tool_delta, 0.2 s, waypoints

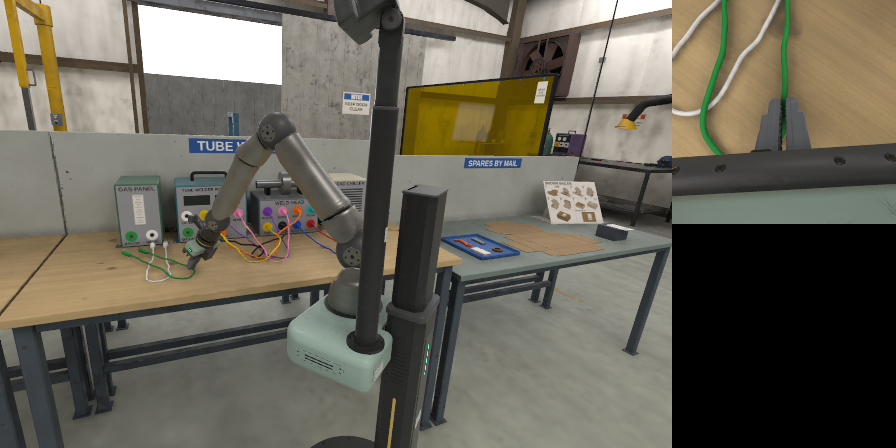R -471 511 1148, -52 82 25, 44 0 90, 4. Base. Camera 530, 1 28 96, 100 -5 0

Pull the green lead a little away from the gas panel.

R497500499500500500520
